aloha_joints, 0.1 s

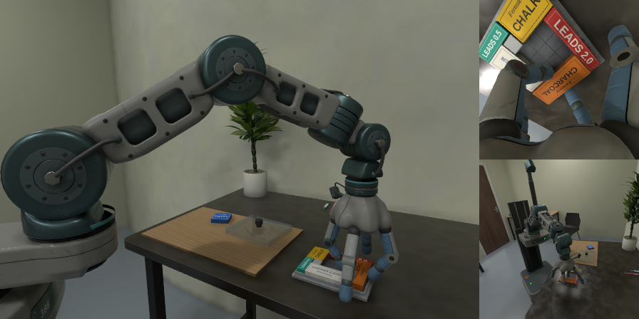R joints 7 -4 53 68 1 59 52, 721 -42 32, 0 -1 -100, 58 -82 1, 33, tips 0 -25 157, 98 0 156, 0 27 157, -97 0 156. Torso joints 522. Camera 313 -456 355, 35 92 -17, 93 -36 -2
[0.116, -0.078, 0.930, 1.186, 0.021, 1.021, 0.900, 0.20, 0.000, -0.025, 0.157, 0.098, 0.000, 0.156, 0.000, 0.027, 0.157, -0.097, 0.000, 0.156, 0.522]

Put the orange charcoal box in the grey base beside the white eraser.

[0.118, -0.076, 0.938, 1.183, 0.020, 1.015, 0.897, 0.11, 0.000, -0.019, 0.155, 0.098, 0.000, 0.156, 0.000, 0.017, 0.154, -0.097, 0.000, 0.156, 0.522]
